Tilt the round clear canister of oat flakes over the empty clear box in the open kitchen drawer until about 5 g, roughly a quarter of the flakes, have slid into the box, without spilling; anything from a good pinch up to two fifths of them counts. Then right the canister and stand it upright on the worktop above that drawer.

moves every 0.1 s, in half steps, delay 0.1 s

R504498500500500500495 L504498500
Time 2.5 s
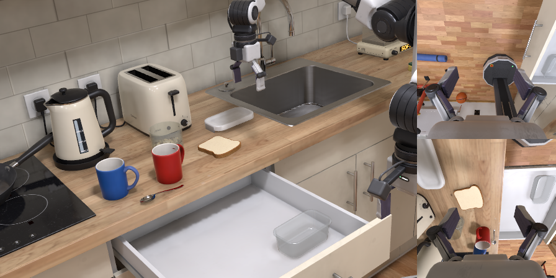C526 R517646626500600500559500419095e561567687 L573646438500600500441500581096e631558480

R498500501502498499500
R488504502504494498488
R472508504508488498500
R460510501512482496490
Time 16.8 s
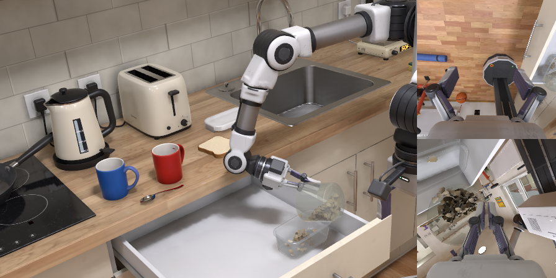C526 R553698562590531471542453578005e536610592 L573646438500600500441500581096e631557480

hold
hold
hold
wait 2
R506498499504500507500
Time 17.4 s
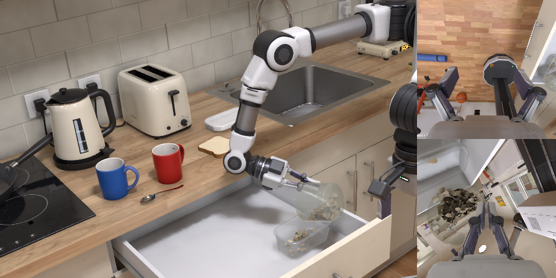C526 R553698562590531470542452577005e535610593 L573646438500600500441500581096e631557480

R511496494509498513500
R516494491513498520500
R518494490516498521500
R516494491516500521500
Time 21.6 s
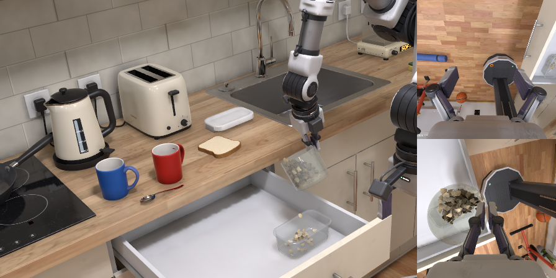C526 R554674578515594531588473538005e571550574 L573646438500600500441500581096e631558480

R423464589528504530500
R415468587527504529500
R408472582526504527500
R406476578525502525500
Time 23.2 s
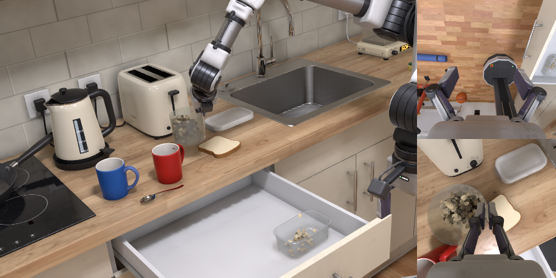C526 R477665629486575565598499522005e538568619 L573646438500600500441500581096e631557480

R434536529
R451540522
R470540516
R485536510
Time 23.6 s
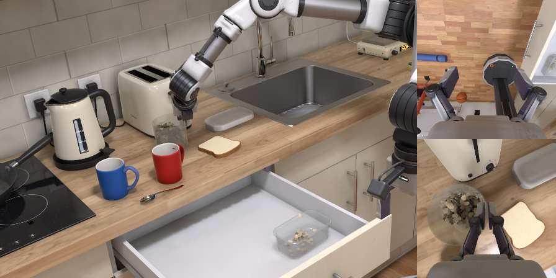C526 R464672634487574565598499521005e533582618 L573646438500600500441500581096e631557480

R494528506
R500518504
R504508503
R505502502
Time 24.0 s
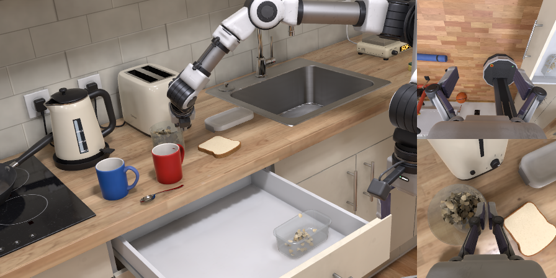C526 R462677635486574565598499521005e531589616 L573646438500600500441500581096e631557480

hold
hold
hold
hold
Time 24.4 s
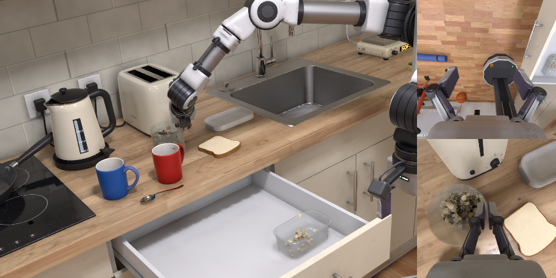C526 R462678635486574565598500521005e531589616 L573646438500600500441500581096e631558480

R504498500500500500500
hold
hold
hold
R504496500
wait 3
R504496500500500500528
hold
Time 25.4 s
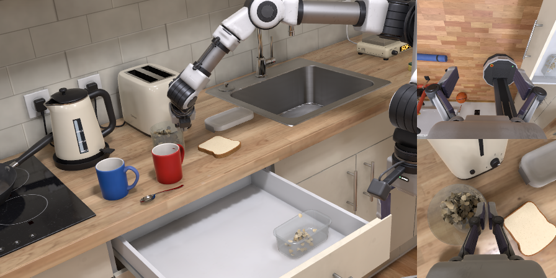C526 R462677635486575565598500521005e531588616 L573646438500600500441500581096e631557480

hold
hold
hold
R504492500
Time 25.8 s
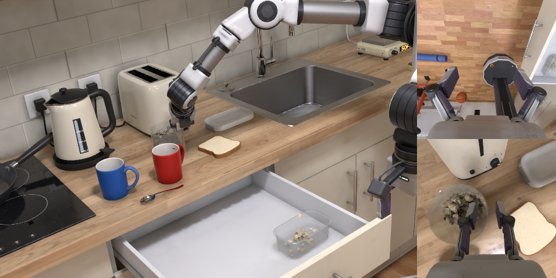C526 R463677634486575565598499521033e531588616 L573646438500600500441500581096e631557480

R505482497501500502500
R507464492
R507448487
R508430485
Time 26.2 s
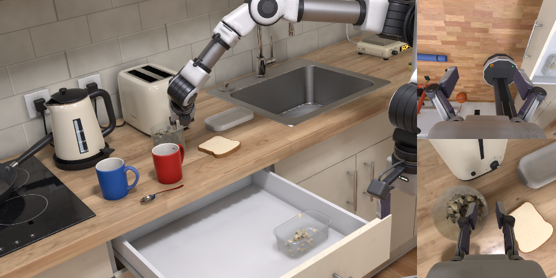C526 R463673634486574565598500521033e532586616 L573646438500600500441500581096e631557480

R508418485
R508416489
R506426494
R504442498
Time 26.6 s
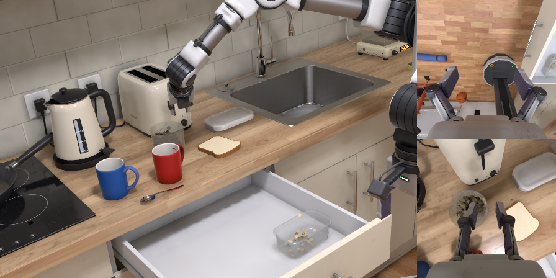C526 R464659631485574565598500521033e534576618 L573646438500600500441500581096e631557480

R504454498
R504472498
hold
hold
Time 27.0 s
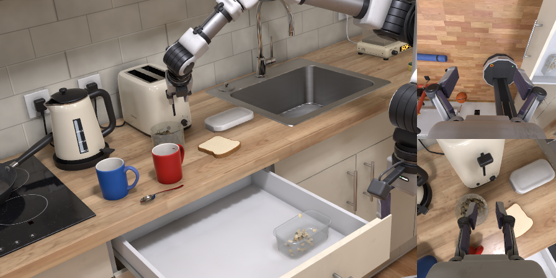C526 R463651630486574565598500521033e536571619 L573646438500600500441500581096e631558480

hold
hold
hold
R505496502
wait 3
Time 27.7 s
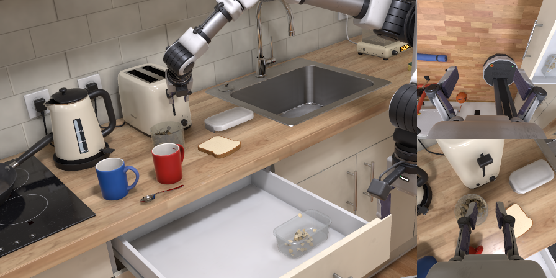C526 R464651631486574565598500521033e536571619 L573646438500600500441500581096e631557480

hold
hold
hold
hold
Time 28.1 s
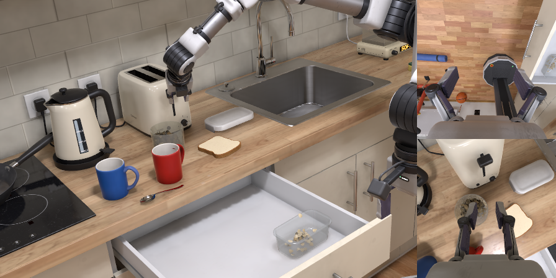C526 R464651631486574565598500521033e536571619 L573646438500600500441500581096e631557480

hold
hold
hold
hold
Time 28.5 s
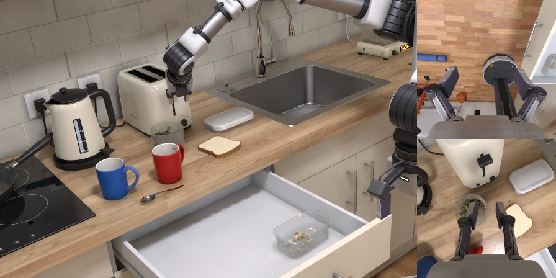C526 R464651631486574565598500521033e536571619 L573646438500600500441500581096e631557480

done
